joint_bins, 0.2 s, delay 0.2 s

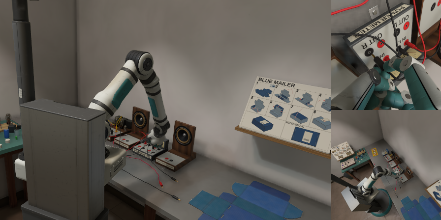R joints 19 38 117 96 32 -107, 631 -61 106, 56 35 -75, 82 -14 55, 21, tips 0 24 109, 8 -4 143, -16 -18 82, -6 6 143, -16 -5 147. Torso joints 704. Base. Camera -720 -542 787, 91 29 -30, 33 -94 9

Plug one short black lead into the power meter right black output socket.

128 131 125 127 127 129 31 128 128 128 128 128 128 128 128 128 128 128 128 128 128 128 128 128 128 128
